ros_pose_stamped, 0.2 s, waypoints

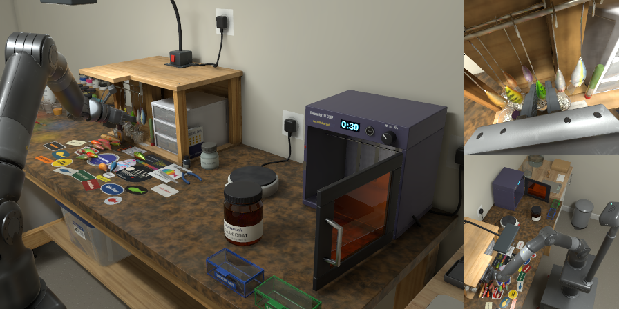R 701 458 968, 92 0 -40, 0 -100 0, 17. Camera -133 -906 1462, 64 66 -38, 71 -70 -2
pose: {position: {x: 0.7007, y: 0.4584, z: 0.9678}, orientation: {x: 0.836, y: 0.000, z: 0.549, w: 0.002}}
gripper: {position: 0.0171}

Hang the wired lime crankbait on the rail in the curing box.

pose: {position: {x: 0.6950, y: 0.4584, z: 0.9838}, orientation: {x: 0.858, y: 0.000, z: 0.513, w: 0.002}}
gripper: {position: 0.0091}
